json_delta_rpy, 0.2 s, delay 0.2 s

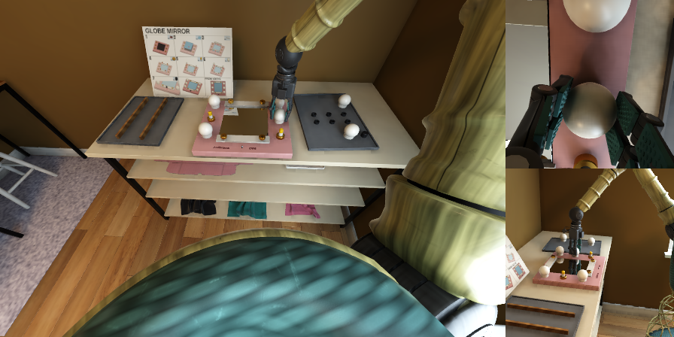R 690 -343 67, 1 0 -100, -57 -82 0, 48. Base. Head -19 52. Camera 121 -25 521, 58 -20 -79, -33 -94 0

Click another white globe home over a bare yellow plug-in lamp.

{"arm": {"position": {"x": 0.1, "y": 0.1, "z": -1.7}, "grip": 0.32}}
